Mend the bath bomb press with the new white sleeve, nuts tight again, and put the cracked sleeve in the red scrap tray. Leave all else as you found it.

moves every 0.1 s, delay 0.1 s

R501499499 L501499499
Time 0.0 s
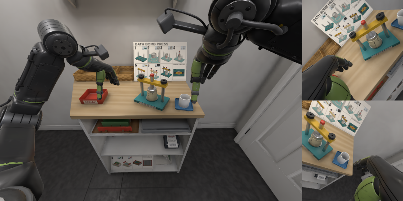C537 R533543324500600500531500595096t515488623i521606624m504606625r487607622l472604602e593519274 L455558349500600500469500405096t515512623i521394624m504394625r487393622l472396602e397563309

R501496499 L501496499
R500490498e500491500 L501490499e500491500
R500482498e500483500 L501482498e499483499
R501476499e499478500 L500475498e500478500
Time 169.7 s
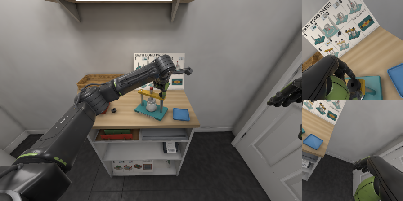C537 R582547298500600500531500595096t515488623i521606624m504606625r487607622l472604602e627534230 L515584379500600501500501400017t516476624i516432625m507456566r490459558l478459553e446559329

Lt499518500i500481500m500500504r500501503l501502502
Lt500515500i500483500m500500506r500502503l501502503
Lt500510500i499489500m500500506r500500505l501501503
Li499498500l500500502
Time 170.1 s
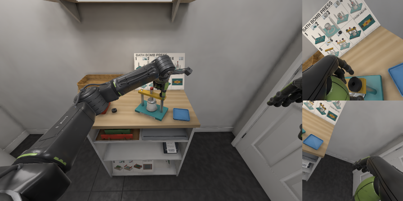C537 R582547298500600500531500595096t515488623i521606624m504606625r487607622l472604602e627534230 L515584379500600501501501400039t515490624i516416626m507456570r490461561l479461555e446559329

Lm499500502r500499503l500500502
Lr500500502l500500502
L499498500m500500501r500500502
L499494499l500500502
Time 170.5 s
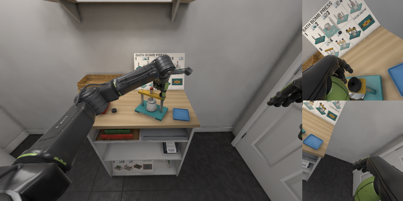C537 R582547298500600500531500595096t515488623i521606624m504606625r487607622l472604602e627534230 L515584379500600501501501400043t515493624i515413626m506456574r490460565l479461558e446559329

L499486499
L497475499
L493463500
L485459500
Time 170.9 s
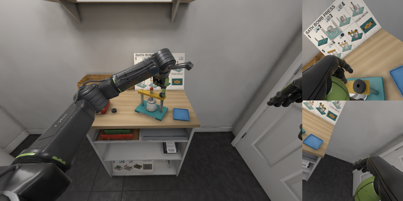C537 R582547298500600500531500595096t515488623i521606624m504606625r487607622l472604602e627534230 L514577379500600501501501400043t515493624i515413626m506456574r490460566l479461560e446556329

L468477502500499500500
L452499503
L445513503500499500500e453510494
L445518502500499500500
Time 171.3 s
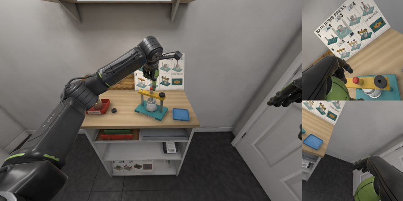C537 R582547298500600500531500595096t515488623i521606624m504606625r487607622l472604602e627534230 L499570380500600501502501400043t515493624i515413626m506456574r490460566l479461560e438553328

L446521503499499499500
L447523504499499500500
L448522505500499500500
L449520504500499500500
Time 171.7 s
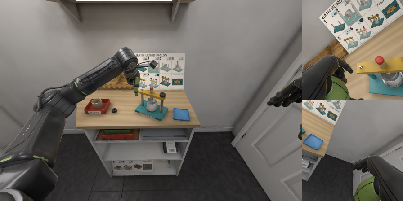C537 R582547298500600500531500595096t515488623i521606624m504606625r487607622l472604602e627534230 L477580382500600501503501400043t515493624i515413626m506456574r490460566l479461560e418559323

L449520503
L451521503500499500500e466505477
L452524504500498500500e468503476
L453528504
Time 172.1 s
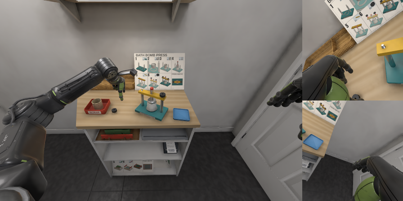C537 R582547298500600500531500595096t515488623i521606624m504606625r487607622l472604602e627534230 L456589384500600501505501400043t515493624i515413626m506456574r490460566l479461560e401563313

L458534503500499500500
L466535502500499500500
L480531501
L493522500
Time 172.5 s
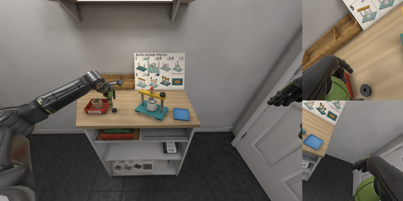C537 R582547298500600500531500595096t515488623i521606624m504606625r487607622l472604602e628534230 L439603386500600500507500400043t515493624i515413626m506456574r490460566l479461560e391565304

L500511500
hold
hold
hold
hold
